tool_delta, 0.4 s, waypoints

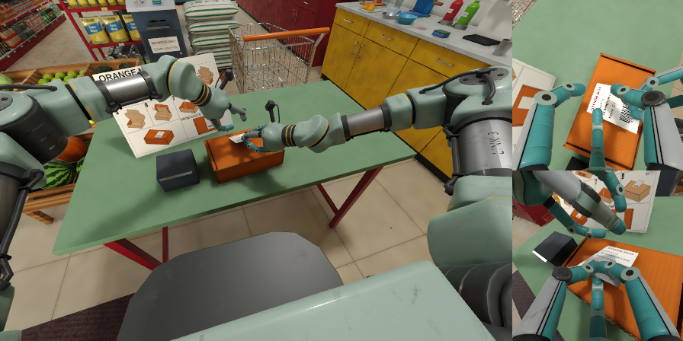R -33 414 477, -79 43 43, 60 66 45, 0, tips 0 -6 145, 5 3 145, -7 4 146. L -70 381 541, 48 77 43, 87 -32 -38, 44, tips 0 30 147, 26 -15 147, -26 -15 146. Base. Camera 547, 0 77 63, 100 0 0

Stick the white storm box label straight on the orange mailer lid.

R489508505500501500518t500517489i478488482m524486481 L481499555500500500501t500500500i501500500m500500500 B500500500
